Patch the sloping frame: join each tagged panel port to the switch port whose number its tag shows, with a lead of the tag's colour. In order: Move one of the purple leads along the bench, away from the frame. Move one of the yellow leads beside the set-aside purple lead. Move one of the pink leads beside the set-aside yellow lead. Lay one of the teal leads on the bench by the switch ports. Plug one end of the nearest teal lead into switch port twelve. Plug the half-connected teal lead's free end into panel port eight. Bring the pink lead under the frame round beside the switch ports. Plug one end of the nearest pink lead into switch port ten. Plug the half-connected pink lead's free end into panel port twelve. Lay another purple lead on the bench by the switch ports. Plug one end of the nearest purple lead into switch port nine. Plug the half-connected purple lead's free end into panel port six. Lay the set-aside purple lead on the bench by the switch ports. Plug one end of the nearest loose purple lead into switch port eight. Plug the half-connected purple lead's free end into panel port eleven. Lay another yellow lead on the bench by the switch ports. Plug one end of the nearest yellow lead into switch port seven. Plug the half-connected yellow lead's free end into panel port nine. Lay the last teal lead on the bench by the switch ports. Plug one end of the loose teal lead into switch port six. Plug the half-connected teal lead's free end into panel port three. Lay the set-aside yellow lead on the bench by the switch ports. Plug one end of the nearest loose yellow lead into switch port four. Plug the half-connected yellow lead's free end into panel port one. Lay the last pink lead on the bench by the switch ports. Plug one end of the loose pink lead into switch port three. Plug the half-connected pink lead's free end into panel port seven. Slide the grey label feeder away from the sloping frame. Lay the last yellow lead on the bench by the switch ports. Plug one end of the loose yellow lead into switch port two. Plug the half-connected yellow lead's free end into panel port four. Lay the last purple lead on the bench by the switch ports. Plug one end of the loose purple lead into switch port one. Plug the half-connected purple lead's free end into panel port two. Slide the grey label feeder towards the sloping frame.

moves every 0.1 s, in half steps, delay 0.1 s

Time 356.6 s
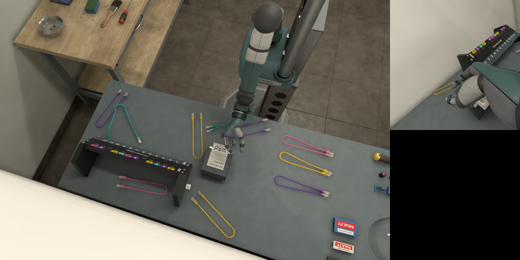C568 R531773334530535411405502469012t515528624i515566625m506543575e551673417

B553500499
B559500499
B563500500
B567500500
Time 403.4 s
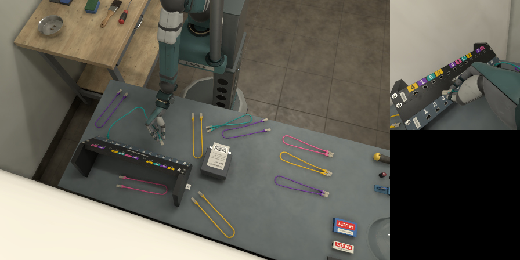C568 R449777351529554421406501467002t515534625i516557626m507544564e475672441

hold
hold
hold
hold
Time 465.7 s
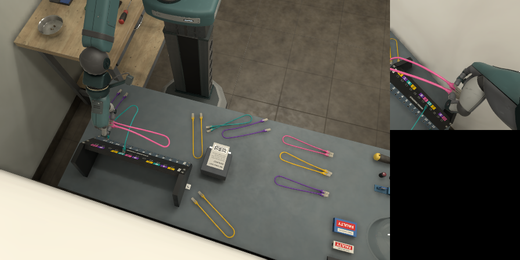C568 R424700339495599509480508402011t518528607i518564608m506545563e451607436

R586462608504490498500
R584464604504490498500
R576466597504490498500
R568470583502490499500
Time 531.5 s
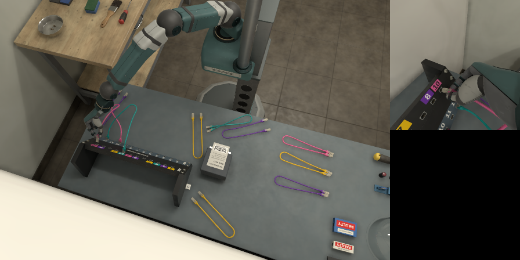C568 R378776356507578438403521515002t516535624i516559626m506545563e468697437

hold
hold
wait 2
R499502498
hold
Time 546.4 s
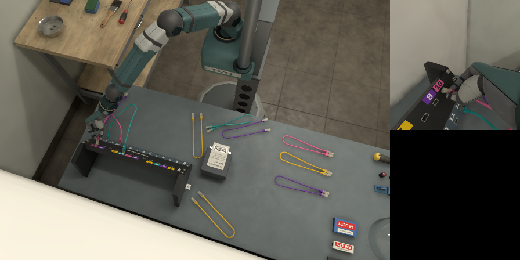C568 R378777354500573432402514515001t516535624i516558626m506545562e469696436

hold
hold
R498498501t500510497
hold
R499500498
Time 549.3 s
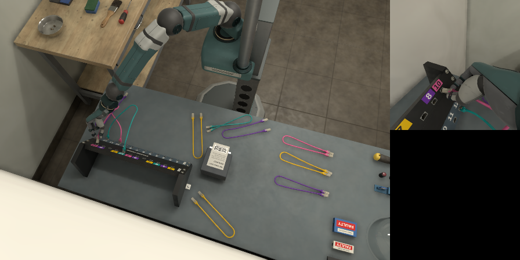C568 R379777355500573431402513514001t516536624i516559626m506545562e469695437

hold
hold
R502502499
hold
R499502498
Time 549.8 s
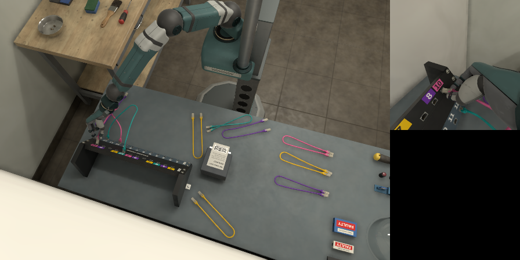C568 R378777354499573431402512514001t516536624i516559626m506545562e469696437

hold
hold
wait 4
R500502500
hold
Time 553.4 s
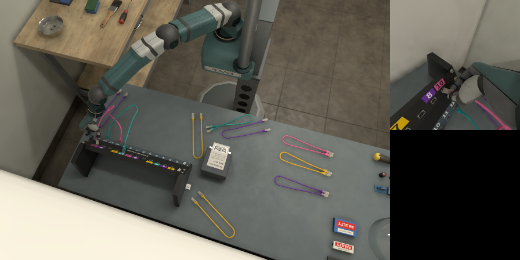C568 R377777353518587454403523505000t514536624i516558626m506545562e464710433

hold
hold
R505500497t507521492
R507496506496502502500
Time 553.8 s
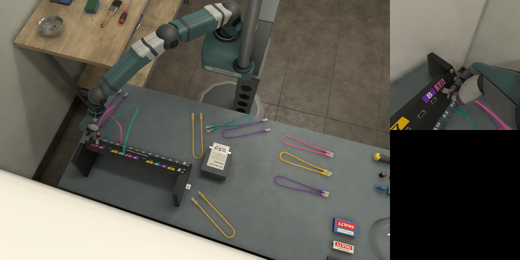C568 R377777353518587454403523505000t514536624i516558626m506545562e464710433

R509494509486508509500
R509496515476514514500t503519493i503481493
R511498519470518516500t500512496i502487495
R509502518468516517500t499508498i501490497
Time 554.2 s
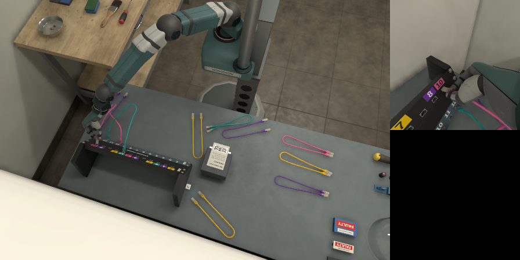C568 R379776354509582443402517509000t518537624i516559626m506545562e467700435

R502504510477512513500i502489496
R500506500487506506500
Rt500510497
hold
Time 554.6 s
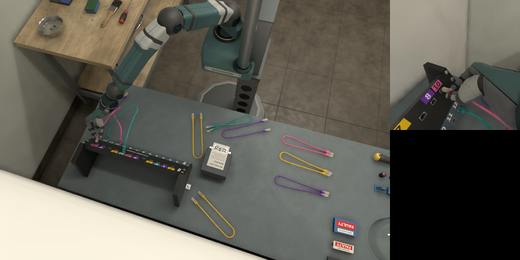C568 R379776356499573431402512514001t518535625i516558626m506545562e469694437

R501500497
hold
hold
hold
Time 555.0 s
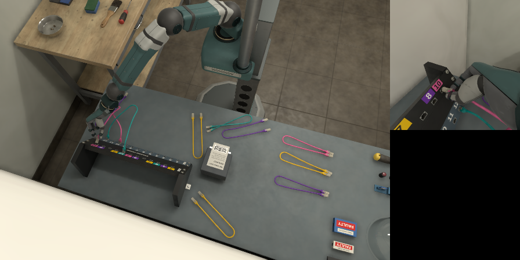C568 R379777355499573431402512514001t518535625i516558626m506545562e469694437

R504488503501498502500
R504476500503496505500t499512496
R504466489506490508500
R503462474510484511500
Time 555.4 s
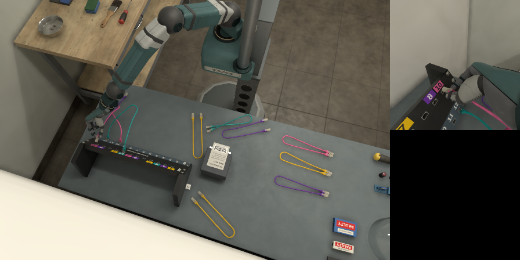C568 R379774355499574432401509512001t517535624i516558626m506545562e470693438

R502460462511482510500
R500464458511484510500
R497478455508486507500
R496496453506490504500
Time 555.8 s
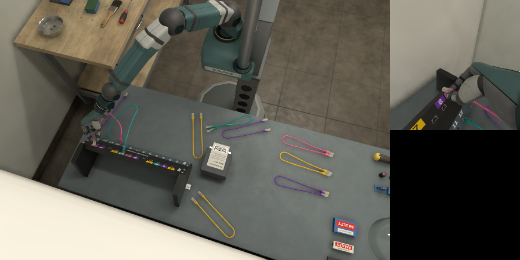C568 R379767349501578438400502502001t516536624i516559626m506545562e471693436

R495506452504492500500t500512496i502487496
R495508456503494501500t500511496i502488496
R497514466501494502500
R499520478t500513495i502486495
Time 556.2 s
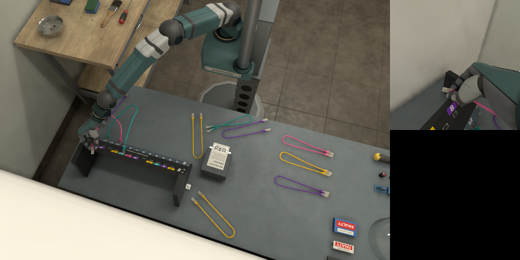C568 R378767338504581441400501495001t516536624i516559626m506545562e469702431

R499522489t500511496i502488496
R500518496
R500514500
R501512502497502499500t500511497
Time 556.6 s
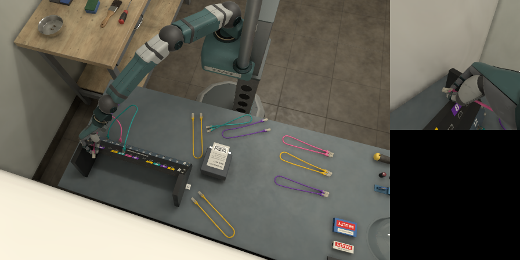C568 R378771336504581441400500494001t516536624i516558626m506545562e468708429

R499512503
R501512502497502499500
R501508502494504501500
R501504502489508501500
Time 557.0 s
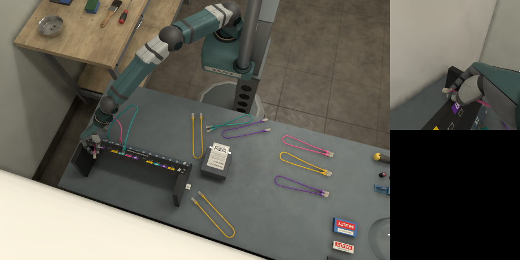C568 R378774336504579439400501495001t516536624i516558626m506545562e468708429

R501502502487508500500
R501502502487508500500
R501500502491506500500
hold
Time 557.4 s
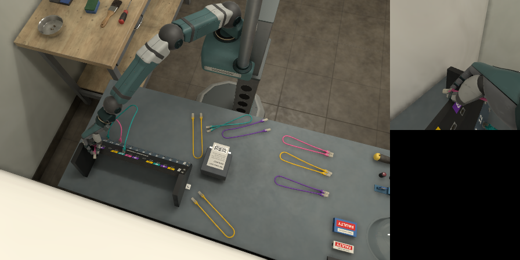C568 R378774336500574433400501500001t516536624i516559626m506545562e469706429

hold
R500502500500500500500
hold
hold
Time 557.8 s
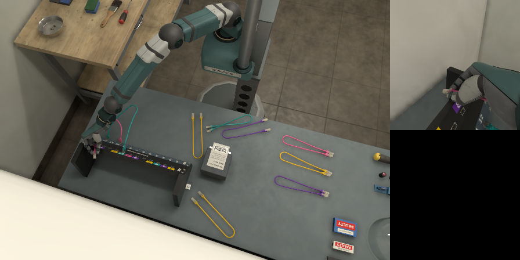C568 R378774336500573432400501501001t516536624i516559626m506545562e469706430

hold
R501500502494504501500
R503500505489506501500
R503500507485508501500
R503500505485508501500
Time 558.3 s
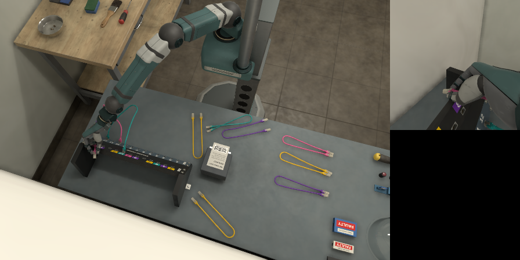C568 R378774337498570429400501503001t516536624i516559626m506545562e469705430

R503500505485506501500
R503500505487506501500
R502500504491504500500
hold
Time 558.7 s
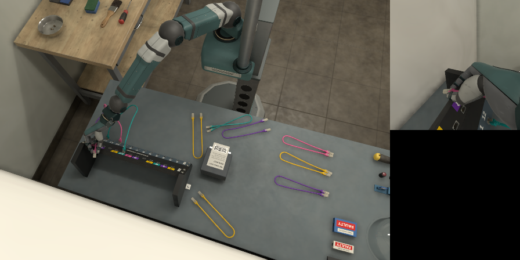C568 R379774338494563422400501508001t516536624i516559626m506545562e469703431

Rt500512496i502487496
Rt500510496i502489496
hold
Rt500510497
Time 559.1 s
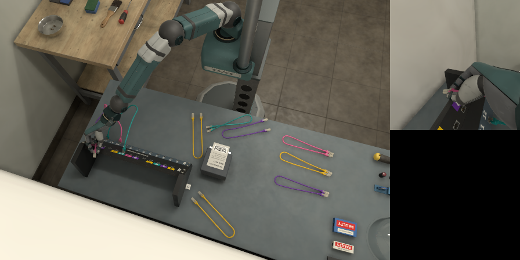C568 R379774338494561421400501509001t516536624i516559626m506545562e469703431

Rt500511497i501488496
Rt500510497i501489497
hold
Rt500512496i502486495
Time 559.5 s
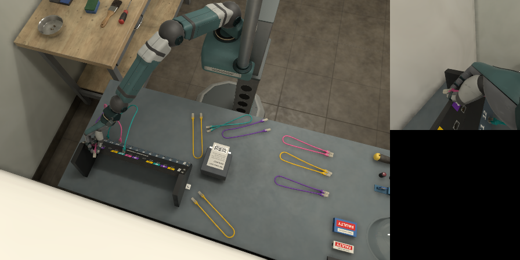C568 R379774338494561421400501509001t516536624i516559626m506545562e469703431

R501498502t500510497i502488496
R499488503
R500478504503500501500t500512496i502487495
R501470511t500511496i502489496
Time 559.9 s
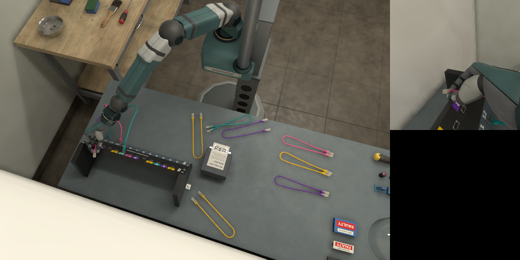C568 R379773338494561421400501509001t516536624i516558626m506545562e469702431

R501468517504500500500t500510497
R502478532506502499500
R502488547506502499500
R504496556508504498500
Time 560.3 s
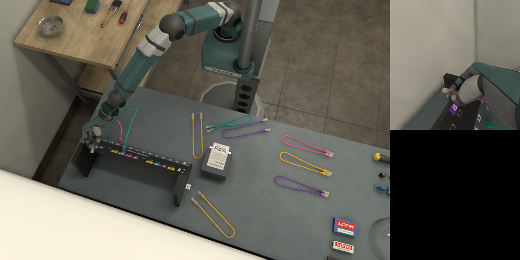C568 R379768341494563423400501509001t515536624i516559626m506545562e471697433

R504502556509504496500
R502514546511504490500t501512496i502488496
R498526534511504486500t501511497i502489497
R495528522511502486500
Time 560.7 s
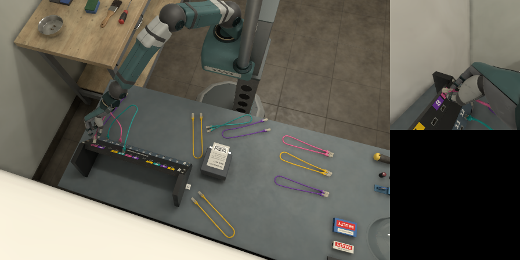C568 R379768352494568427401503511001t515536624i516558626m506545562e471690438

R495526513508502489500
R495522504506500495500
R496520497
hold
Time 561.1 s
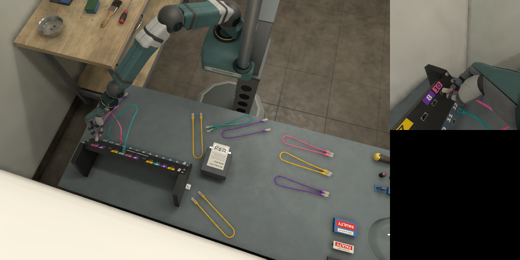C568 R379774356499573432401510513001t515536624i516559626m506545562e470693438

R499504498500500500500
hold
hold
hold
hold
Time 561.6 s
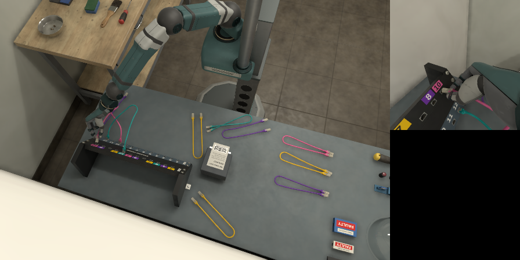C568 R378776355499573432401510513001t515536624i516559626m506545562e469694437

hold
R499504498498502496500
R498510496497506495500
R497510495497504495500
R497504495
R500502496
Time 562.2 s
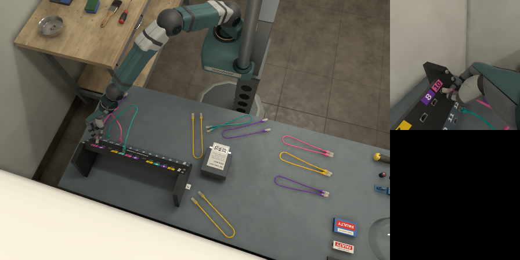C568 R378777355499572431402514515001t515536624i516559626m506545562e469696437

R501504497
R499502498t502510497
R498502496
R498502496t502511496i501488495
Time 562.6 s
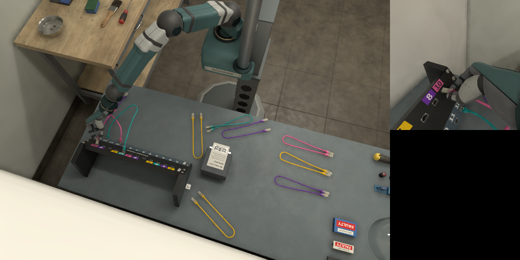C568 R378778354500572431402514515001t515536624i516559626m506545562e468696436

Rt503514495i502486494
R498502496t503516494i502484494
Rt504519493i503483494
Rt504521492i503481493
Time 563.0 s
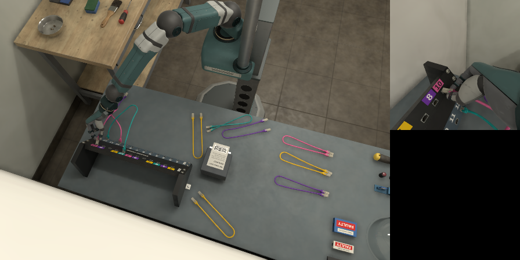C568 R378778354500572431402514515001t515536624i516558625m506545562e468697436

Rt504522491i504478491
hold
hold
R499500498496500502500
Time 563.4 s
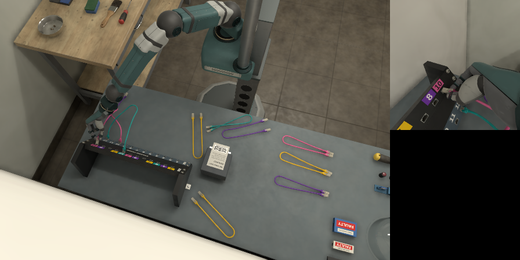C568 R378778354500572431402514515000t515536624i516558626m506545562e468697436

R499498498495502504500
R499498498495502504500
R499498498495502503500
hold
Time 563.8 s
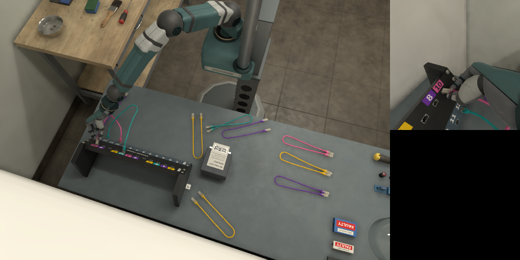C568 R378778354498570429402513515000t515537624i516558626m506545562e468696436

R499498498496500502500
R499496498496500502500
R499496498496502502500
R501496497496502502500
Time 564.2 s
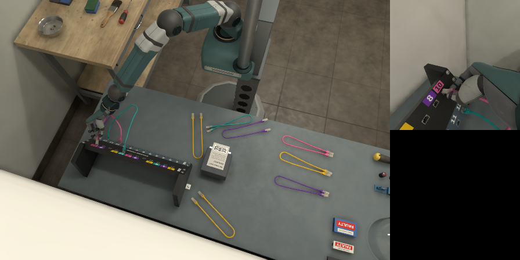C568 R378777354496569427402512516000t515537624i516558626m506545562e469696436

R501498497496500502500
R498496496497500504500
R498496496496500502500
hold
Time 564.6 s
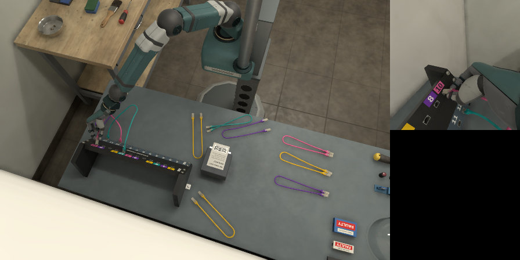C568 R378777354495567426402511516000t516537624i516558626m506545562e469695437

R499498498498500501500
hold
hold
Rt503515495i502484494
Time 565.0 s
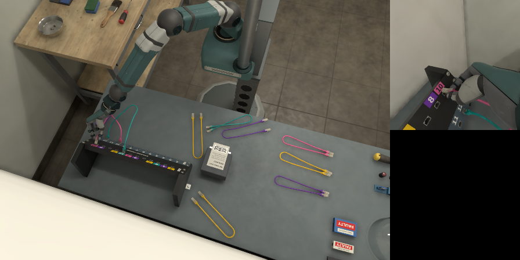C568 R378776353494566425402511517000t516537624i517558626m506545562e469695437

Rt503510497i501490496
hold
Ri501490497
Rt500510497
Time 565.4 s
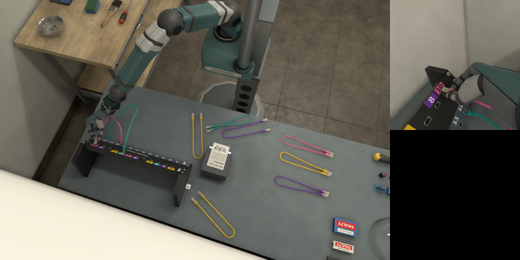C568 R378776353494566425402511517001t518536624i516558626m506545562e469695436

hold
R503494505
R503486512499500503500
R504478514499498507500
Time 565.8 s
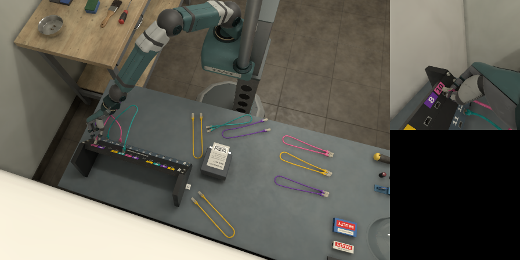C568 R378776353494566425402511517001t518536624i516559626m506545562e469695437

R502472510499496512500
R502474504497496512500
R501478502498498510500
R501488502499498507500
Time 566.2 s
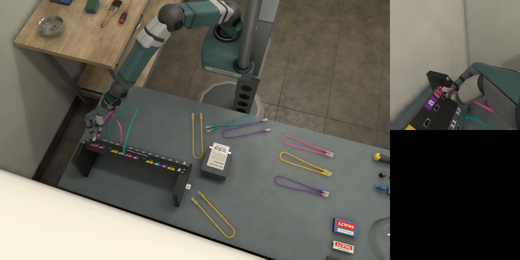C568 R378771356491565424401504515001t518536624i516559626m506545562e471691439

hold
hold
Rt499510497i502488496
B493500501
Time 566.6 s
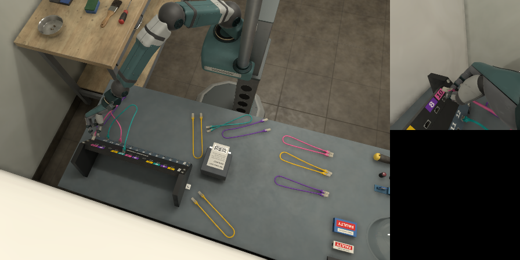C568 R378769356490564424401501514001t518536624i516559626m506545562e471690439

B480500503
R504498500 B469500504
B470500505
B481500504
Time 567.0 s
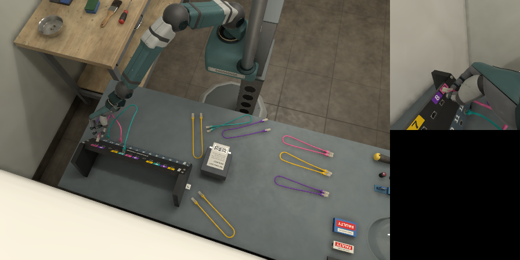C568 R385769353490564424401501514001t517536624i516559626m506545562e478690436

hold
hold
hold
hold
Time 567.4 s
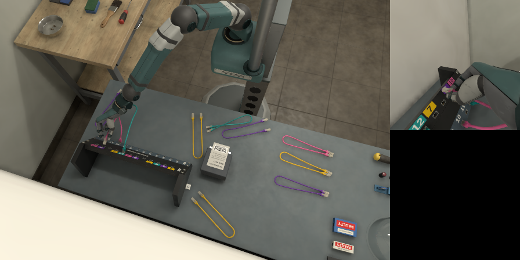C568 R391769350490564424401501513001t517536624i516559626m506545562e483690435

hold
hold
R488496493502500499500
R476492482504498498500
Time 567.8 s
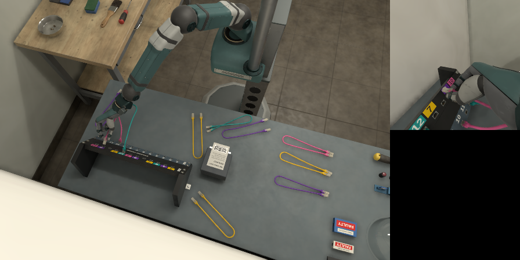C568 R391769350490564424401501513001t517536624i516559626m506545562e482690435

R465490472506498499500
R464492466508496498500
R470496459510494498500
R478500457511492499500
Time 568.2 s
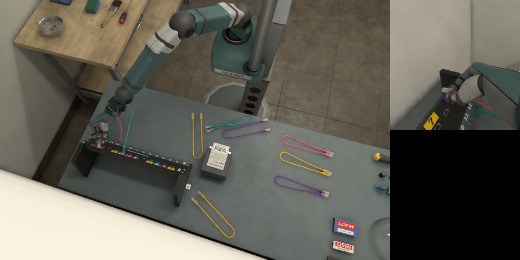C568 R385768346492567426401501512001t517536624i516559626m506545562e480696432

R486508465507494501500t499512496i502486495
R491514476504496500500t499510496i502488496
R494516487t499512496i502487495
R497518495t500510497i502489497
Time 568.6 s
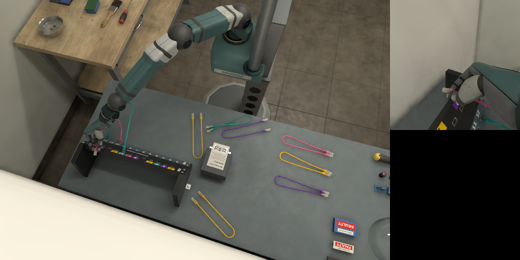C568 R382769338496571430400502507001t516536624i516558626m506545562e477706428

R500516500498500501500i502489496
R502514499496500502500
R503510501494502501500
R502508504489504501500
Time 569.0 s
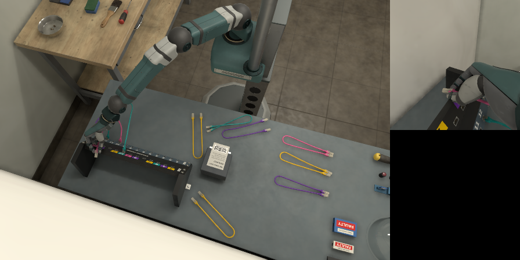C568 R381773337496571430400501507001t515535624i516558626m506545562e477709428

R500504504486506502500
R502504504483508501500t501512496i502488496
R501504502483508501500t500514495i502486495
R501504502485506501500t501515495i503483494
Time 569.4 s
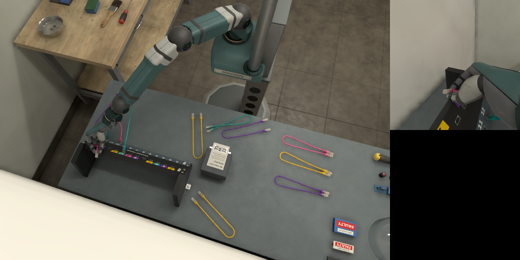C568 R381774337492564424401501511001t516536624i516558626m506545562e477708428

Rt501517494i503481493
Rt501519493i503479492
Rt501521492i503477490
R501502502500500500500
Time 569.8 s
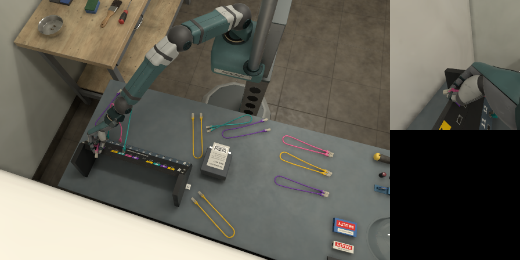C568 R381774337490559420401502514000t516536624i516558626m506545562e477707428

Rt501522492
hold
hold
hold
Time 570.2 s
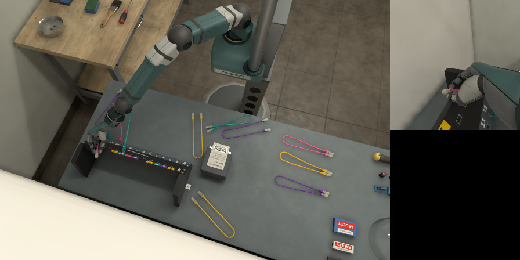C568 R381774338490559420401502514000t515536624i521557626m506545563e477707428

R500496500492502502500
R501492502484506503500
R502490504479506503500
R503488505478506504500t504516494i498483493
